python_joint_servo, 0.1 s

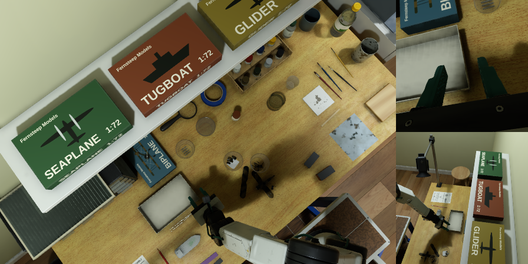R joints -38 26 136 -125 32 159, 704 210 89, 69 -1 -72, -1 -100 0, 44. Camera 691 211 1475, 15 -12 -98, -63 -78 0
arm.servo_j([-0.657, 0.457, 2.377, -2.178, 0.551, 2.770])
arm.gripper.move(0.044)

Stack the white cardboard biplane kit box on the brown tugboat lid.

arm.servo_j([-0.673, 0.503, 2.384, -2.251, 0.607, 2.861])
